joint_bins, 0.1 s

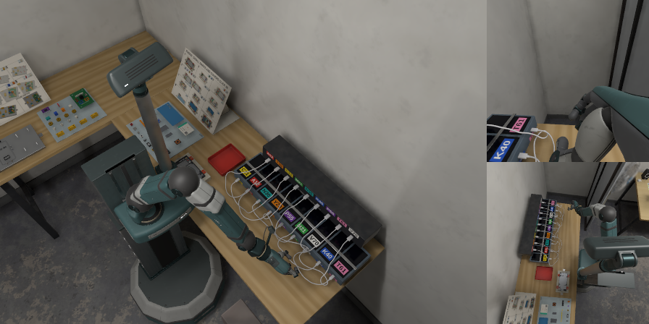R joints -29 36 114 -25 57, 591 330 194, 16 66 -73, 97 -24 0, 20, tips 17 22 106, 17 71 108, 7 44 74. Torso joints 711. Base. Camera 931 -143 1703, -46 34 -82, 63 78 -3

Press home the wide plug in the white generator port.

done
